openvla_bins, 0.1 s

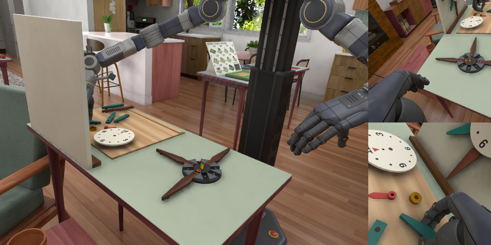R -398 -9 1078, -1 93 36, -14 35 -92, 18, tips 15 28 125, 24 61 126, 6 61 126, -10 41 66, -22 39 60. L 292 44 572, -10 80 59, 99 1 14, 96, tips 15 12 123, 21 -106 124, 4 -106 125, -13 -107 122, -28 -104 102. Base. Camera 1217, 6 -93 -37

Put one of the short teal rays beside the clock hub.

128 128 128 128 128 128 8 128 132 127 127 129 127 128 126 127 128 128 127 128 128 128 128 128 128 128 128 128 255 128 128 128 128 128 128 128 128 128 128 128 128 128 128 128 128 128 128
